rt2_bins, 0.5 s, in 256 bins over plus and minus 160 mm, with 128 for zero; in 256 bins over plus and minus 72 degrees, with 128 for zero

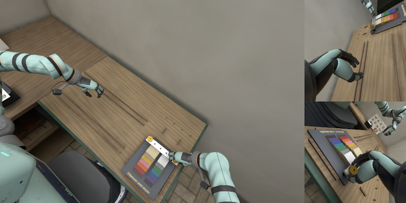R 434 -287 921, 0 1 -100, -23 97 1, 29, tips 13 19 104, 20 62 105, 5 60 105. L 400 198 1022, 0 0 -100, -71 71 0, 25, tips 13 -21 104, 20 -58 105, 5 -58 105. Base. Camera 242 -193 1599, 47 24 -85, 61 -79 11

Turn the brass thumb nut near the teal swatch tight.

0 129 128 128 128 128 151 206 129 136 126 127 122 128 128 124 127 128 128 128 128 128 128 176 128 128 128 128 128 128 128 128 128 128 128 128
